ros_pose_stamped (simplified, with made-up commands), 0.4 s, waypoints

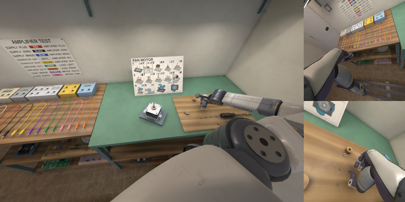R 299 -643 25, 0 1 -100, 65 -76 0, 8, tips 17 30 107, 18 63 108, 6 44 74, -10 40 66, -22 39 59. L 380 400 386, 0 0 -100, -100 0 0, 96, tips 15 12 123, 21 -106 124, 4 -106 125, -13 -107 122, -28 -104 102. Base. Camera 114 -47 612, 55 -40 -73, -59 -81 0
right_pose: {position: {x: 0.2988, y: -0.6429, z: 0.0252}, orientation: {x: -0.937, y: -0.348, z: -0.001, w: 0.002}}
right_gripper: {position: 0.0085}
right_thumb: {thumb_x: 0.0174, thumb_y: 0.0301, thumb_z: 0.1066}
right_index: {index_x: 0.0178, index_y: 0.0633, index_z: 0.1080}
right_middle: {middle_x: 0.0063, middle_y: 0.0438, middle_z: 0.0739}
right_ring: {ring_x: -0.0100, ring_y: 0.0402, ring_z: 0.0660}
right_little: {little_x: -0.0217, little_y: 0.0394, little_z: 0.0591}
left_pose: {position: {x: 0.3803, y: 0.4003, z: 0.3858}, orientation: {x: 0.707, y: -0.707, z: 0.000, w: 0.000}}
left_gripper: {position: 0.0960}
left_thumb: {thumb_x: 0.0151, thumb_y: 0.0120, thumb_z: 0.1231}
left_index: {index_x: 0.0211, index_y: -0.1057, index_z: 0.1242}
left_middle: {middle_x: 0.0040, middle_y: -0.1062, middle_z: 0.1253}
left_ring: {ring_x: -0.0125, ring_y: -0.1069, ring_z: 0.1215}
left_little: {little_x: -0.0281, little_y: -0.1044, little_z: 0.1022}
base: {forward: 0.0000, left: 0.0000, turn_left: 0.000}

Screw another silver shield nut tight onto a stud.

right_pose: {position: {x: 0.2998, y: -0.6431, z: 0.0029}, orientation: {x: -0.941, y: -0.339, z: -0.002, w: 0.002}}
right_gripper: {position: 0.0086}
right_thumb: {thumb_x: 0.0175, thumb_y: 0.0299, thumb_z: 0.1066}
right_index: {index_x: 0.0178, index_y: 0.0633, index_z: 0.1079}
right_middle: {middle_x: 0.0063, middle_y: 0.0439, middle_z: 0.0734}
right_ring: {ring_x: -0.0101, ring_y: 0.0401, ring_z: 0.0660}
right_little: {little_x: -0.0215, little_y: 0.0394, little_z: 0.0592}
left_pose: {position: {x: 0.3805, y: 0.4002, z: 0.3858}, orientation: {x: 0.707, y: -0.707, z: 0.000, w: 0.000}}
base: {forward: 0.0000, left: 0.0001, turn_left: 0.000}
